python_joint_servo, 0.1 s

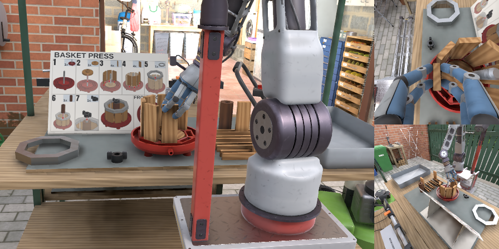R joints -9 10 131 50 44 -30, 662 197 162, 1 54 -84, 100 0 1, 13, tips 18 -14 146, 18 15 146, -18 15 146, -18 -14 146. Torso joints 404. Base. Camera -410 334 472, 94 -16 -31, -16 -99 5
arm.servo_j([-0.160, 0.182, 2.291, 0.876, 0.771, -0.515])
arm.gripper.move(0.013)
arm.move_thumb(0.018, -0.014, 0.146)
arm.move_index(0.018, 0.015, 0.146)
arm.move_middle(-0.018, 0.015, 0.146)
arm.move_ring(-0.018, -0.014, 0.146)
torso.move(0.404)
base.move(0.000, 0.000, 0.000)

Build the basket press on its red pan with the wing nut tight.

arm.servo_j([-0.152, 0.132, 2.246, 0.791, 0.841, -0.419])
arm.gripper.move(0.032)
arm.move_thumb(0.018, -0.025, 0.146)
arm.move_index(0.018, 0.025, 0.146)
arm.move_middle(-0.018, 0.025, 0.146)
arm.move_ring(-0.018, -0.026, 0.146)
